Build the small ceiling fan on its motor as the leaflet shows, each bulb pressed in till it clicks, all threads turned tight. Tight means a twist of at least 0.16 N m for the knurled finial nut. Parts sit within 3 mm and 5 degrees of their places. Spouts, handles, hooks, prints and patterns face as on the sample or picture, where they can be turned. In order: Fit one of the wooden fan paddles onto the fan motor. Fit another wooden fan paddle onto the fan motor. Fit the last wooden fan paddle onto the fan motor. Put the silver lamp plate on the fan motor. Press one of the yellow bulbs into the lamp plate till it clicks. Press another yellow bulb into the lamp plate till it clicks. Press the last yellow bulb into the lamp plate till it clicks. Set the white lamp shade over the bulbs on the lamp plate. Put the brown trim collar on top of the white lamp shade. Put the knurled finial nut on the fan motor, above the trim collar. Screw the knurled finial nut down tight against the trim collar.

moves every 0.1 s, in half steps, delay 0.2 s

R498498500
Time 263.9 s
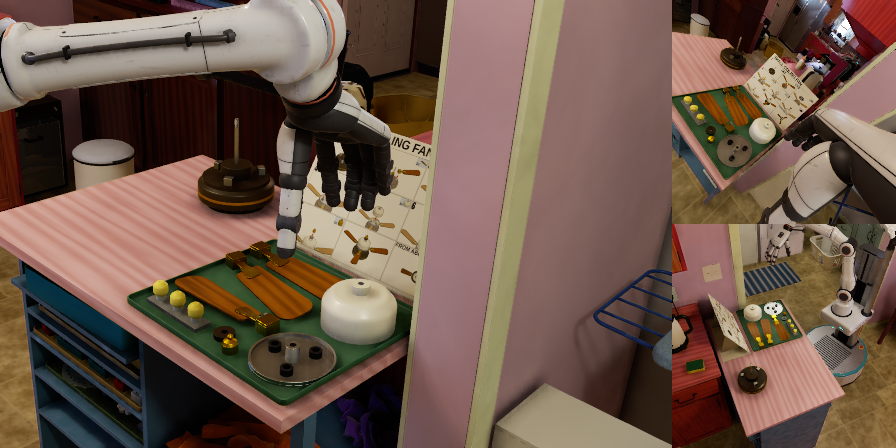C525 R504606483500600500539500592136t521485675i530648677m506649678r482650673l460647646e397570456

hold
Ri501500500m501500500r500485502l500497502
Ri503500500m502500500r501441491l502469509
Rm503500500r502416458l509424494
Ri503501500r503429424l511414454
Rr501467434l507445436
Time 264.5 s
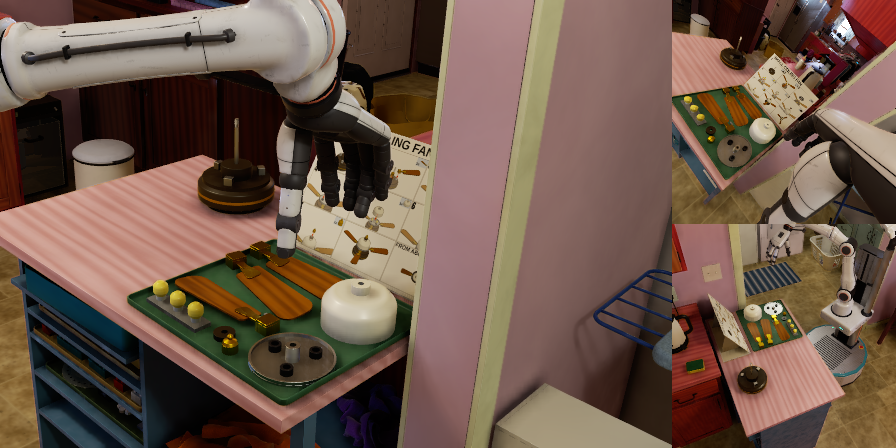C525 R504606482500600500539500592136t521485675i532648677m508649678r483589661l464609655e397570456

Rr501494465l501486451
Rl500502478
Rr501500497l501501492
R498496502r501501498
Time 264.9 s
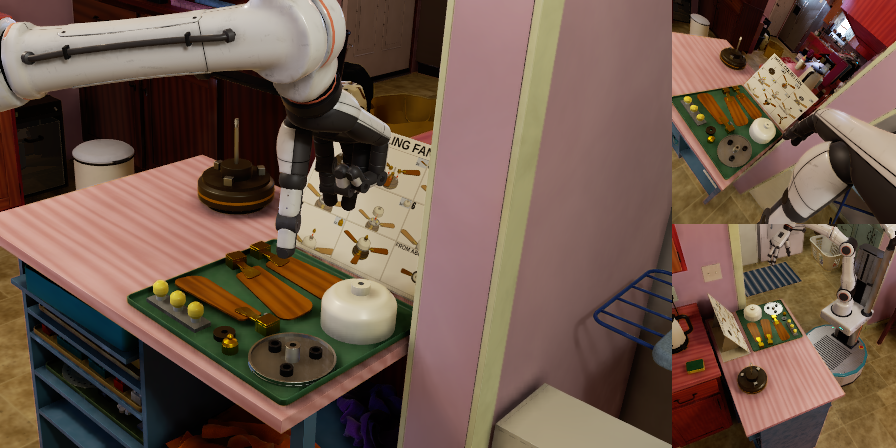C525 R504606482500600500539500592136t521484675i534648677m509649678r485556596l469556590e397570456

R498488502i500501500l501500498e500488500
R498476500e500474500
R500464500l500500499e500464500
R500456500e502460500
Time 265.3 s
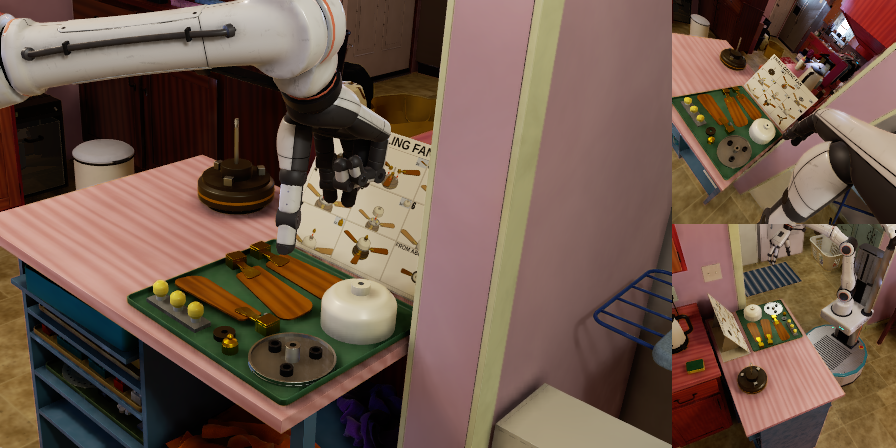C525 R504604483500600500539500592136t521484675i534648677m509649678r486557594l470555586e397569456

R498446500e502458500
R498450500e502460500
R498454500e500460500
R498462502e500460500
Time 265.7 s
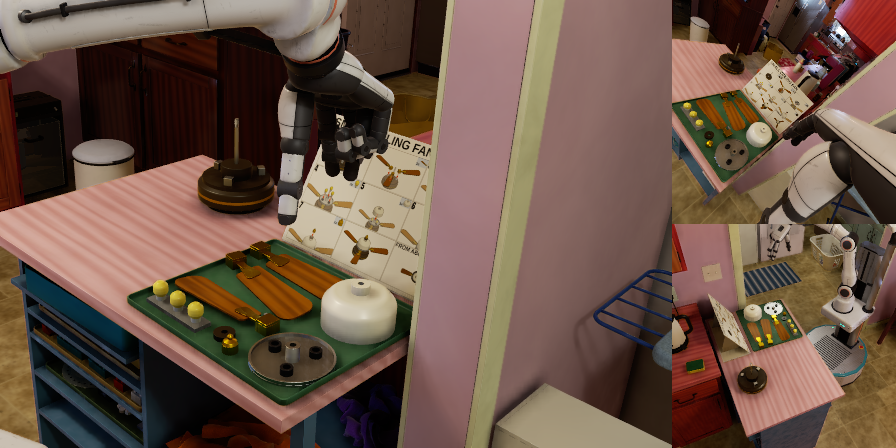C525 R504592483500600500539500592136t521484675i534649677m509649678r486557593l470555585e397558456

R498462502e498460500
R498460500e500460500
R498460500e500460500
R498460500e500460500
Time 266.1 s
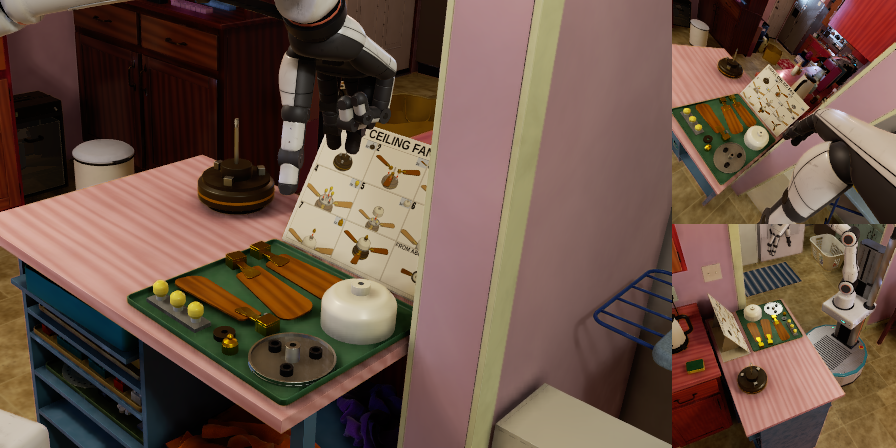C525 R504584483500600500539500592136t521484675i534649677m509649678r486557593l470555585e397549456

R498458502e500458500
R498458500e500458500
R500458500e500458500
R500458500e500458500
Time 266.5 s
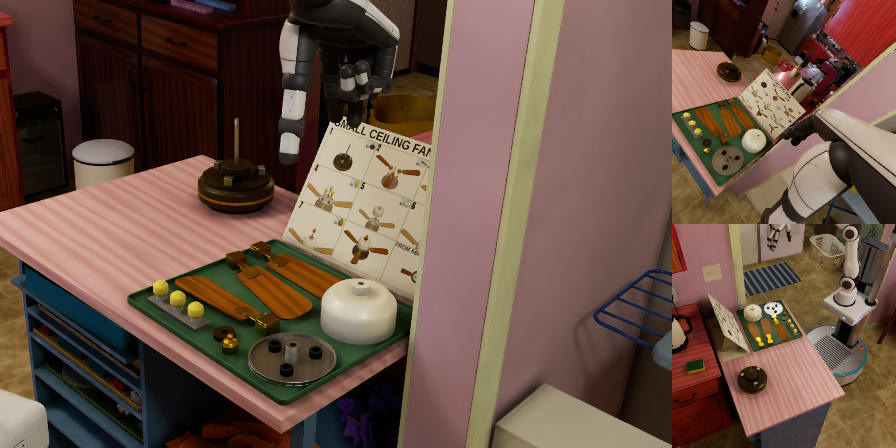C525 R504575483500600500539500592136t521484675i534649677m509649678r486557593l470555585e397540456

R498458502e500458500
R498460502e498460500
R498460500e498458500
R498468500e496458500
